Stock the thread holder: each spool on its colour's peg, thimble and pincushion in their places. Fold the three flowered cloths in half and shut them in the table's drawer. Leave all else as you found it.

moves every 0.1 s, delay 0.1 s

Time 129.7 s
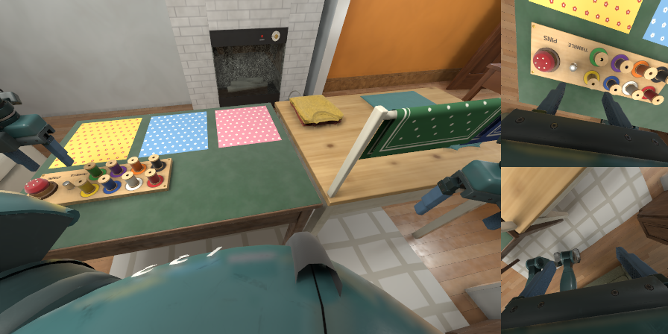C548 R600585292500600500597500475110e626505226 L374584325500600500597500524068e368527251 E515548

L546496503500493499500
L546496503500493499500
L546496503500493500500
L546495503500492500500
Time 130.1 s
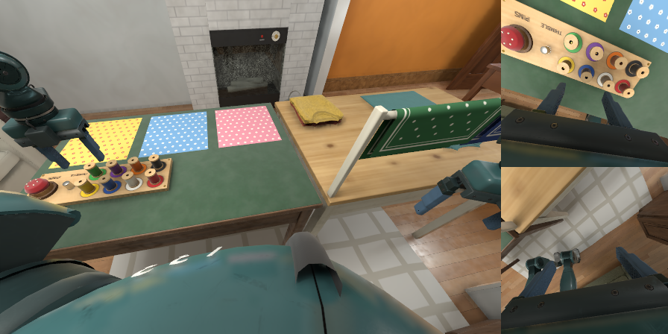C548 R600585292500600500597500475110e626505226 L395582327500600500594500535068e368529257 E515548

L546495503500492499500
L547496504500493499500
L546496504500493500500
L547495503500493500500e513515538
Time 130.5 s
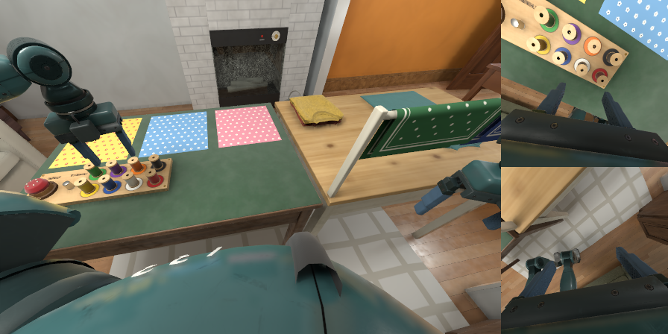C548 R600585292500600500597500475110e626505226 L413580328500600500590500544068e370535270 E515548

L547495503500493500500e517513540
L547496503500493500500e522512541
L546496503500492500500e525511540
L546496503500492499500
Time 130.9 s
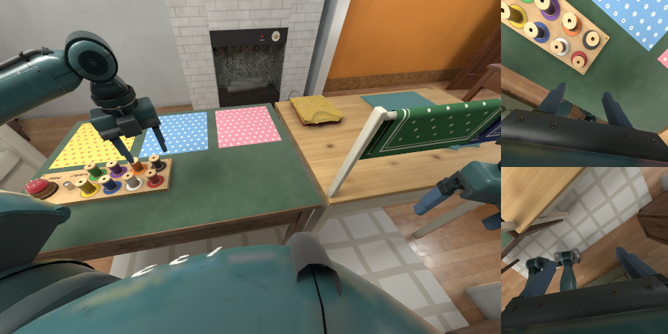C548 R600585292500600500597500475110e626505226 L436578330500600500584500555068e377542287 E515548

L546495504500493499500
L546495503500493500500e532498535
L541496503500493500500e527489528
L534497503500495500500e525489522
